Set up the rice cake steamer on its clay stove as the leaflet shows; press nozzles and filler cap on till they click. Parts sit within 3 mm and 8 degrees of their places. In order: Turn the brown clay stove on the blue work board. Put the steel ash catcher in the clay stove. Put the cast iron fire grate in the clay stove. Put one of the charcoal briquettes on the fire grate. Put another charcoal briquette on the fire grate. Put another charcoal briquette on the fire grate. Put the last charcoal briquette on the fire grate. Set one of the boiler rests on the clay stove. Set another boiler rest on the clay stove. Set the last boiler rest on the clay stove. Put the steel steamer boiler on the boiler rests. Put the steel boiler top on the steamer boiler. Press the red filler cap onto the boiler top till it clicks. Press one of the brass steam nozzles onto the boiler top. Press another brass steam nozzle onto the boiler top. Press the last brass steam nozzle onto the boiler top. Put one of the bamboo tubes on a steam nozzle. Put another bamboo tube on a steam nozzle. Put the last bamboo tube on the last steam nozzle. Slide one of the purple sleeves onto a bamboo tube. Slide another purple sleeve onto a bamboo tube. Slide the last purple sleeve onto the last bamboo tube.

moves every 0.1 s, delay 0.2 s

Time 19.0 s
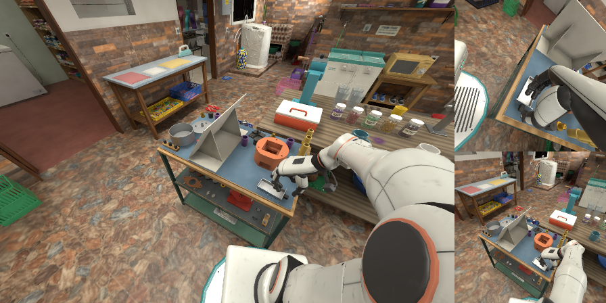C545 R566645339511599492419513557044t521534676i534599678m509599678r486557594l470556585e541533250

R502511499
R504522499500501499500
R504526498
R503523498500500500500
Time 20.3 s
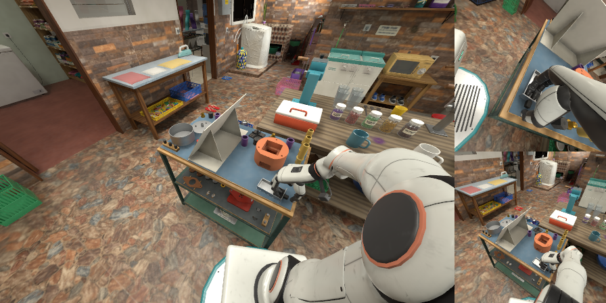C545 R568656338511599492420514558035t521539676i534595678m509595678r486557594l470556585e544532256

Rt500504500i500496500m500495500
R500500500t500504500i500496500m500495500
Rt500504500i500496500m501500500
Rt499500500i500496500
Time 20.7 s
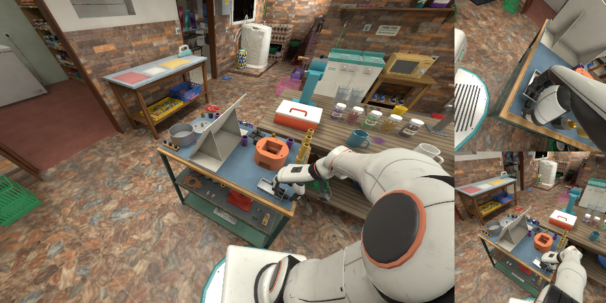C545 R568656338511599492420514558026t522543677i534591678m509589678r486557594l470556585e544532256

Ri500501500m500499499
Rt500509498i499497499m499494498r500500499l500500499
Rt502519495i499492498m499490497r500500496l500500496
Rt503525492i498488496m499487495l501500496
Rr500500496l501501496
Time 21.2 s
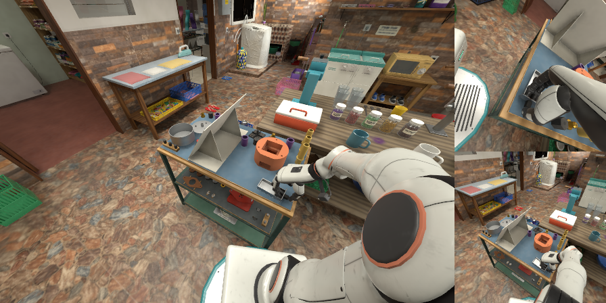C545 R568656338511599492420514558022t521545676i533588678m509588678r486557593l470556584e544532256

Rt502524492r500500496l501501496
Rr500500496
Ri499489497m500487495r500501496l500501497
Rr500501496l500501497
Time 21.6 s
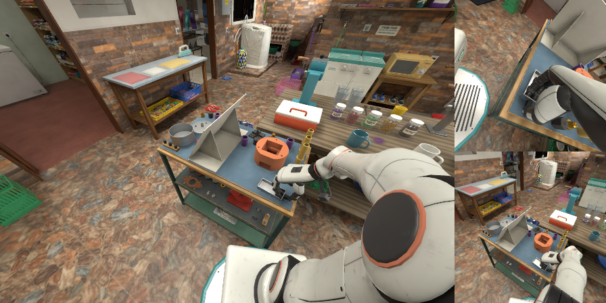C545 R568656338511599492420514558020t521546676i533587677m509587678r486557587l470557578e544532256

hold
Rr499501497l500501497
hold
R500500500r499502498l500501498
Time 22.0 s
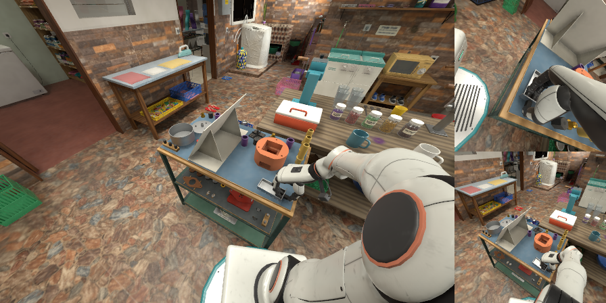C545 R568656338511599492420514558020t521546676i534587678m509587678r486558583l470558575e544532256

hold
hold
R499489501r500502499
R497479502500501499500
R492478504500506498500
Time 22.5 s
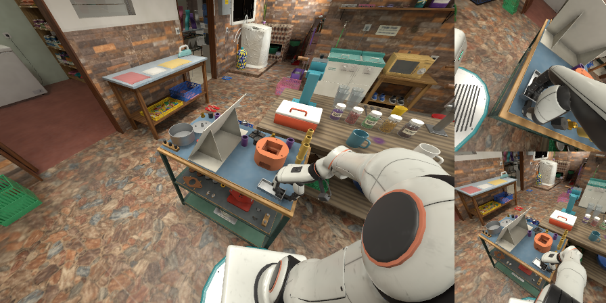C545 R568656338511599492420514558020t521546676i534587678m509587678r486560580l469559573e544532255

R487482506499511497500
R484489507498514496500
R482494508497516496500
R482497508497517497500
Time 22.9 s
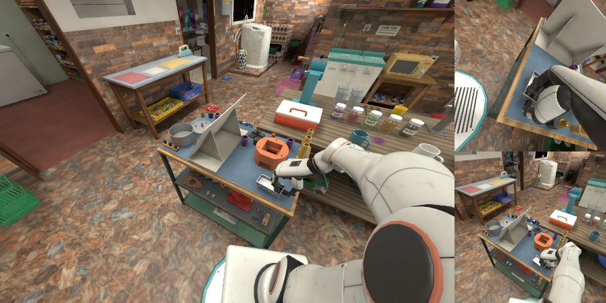C545 R564648340514598489427518566020t521547676i534588678m510588678r486561580l469559572e540533247

R482497508498518497500
R482498507498518498500
R482498506498517499500
R483498507499517499500
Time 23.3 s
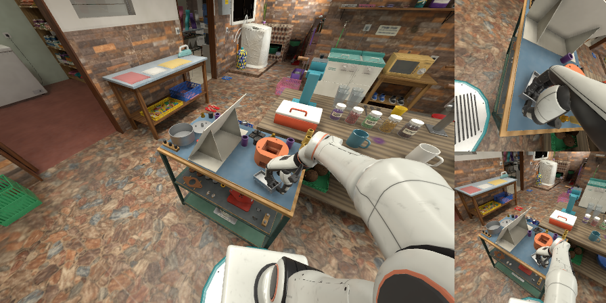C545 R555646344515596478451526583020t521547676i534588678m510588678r486561580l469559572e540533242

R484498506499518499500
R484499505499518500500
R485500505500518500500
R486500505501518500500
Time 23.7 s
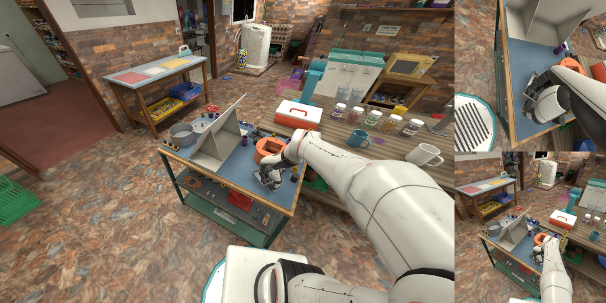C545 R547646346509595471476530592020t521547676i534588678m510588678r486561580l469559572e542533241

R487501504501518500500
R488502503502517499500
R489503504503517499500
R490503504503517499500
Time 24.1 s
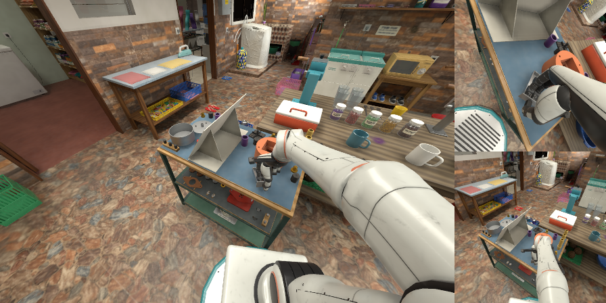C545 R542647348502595470499530595020t521547676i534588678m510588678r486561580l469559572e544534241

R490504503503518499500
R491504504505518499500t502522493m499486494
R492503504506517500500
R493502504506516500500
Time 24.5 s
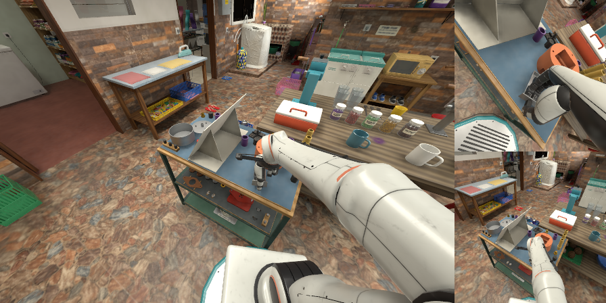C545 R537649349497597475525526593020t521547676i534588678m510588678r486561580l469559572e546534241

R493503505506515499500
R495503504505512499500
R497502503504508500500
R499500502503504500500
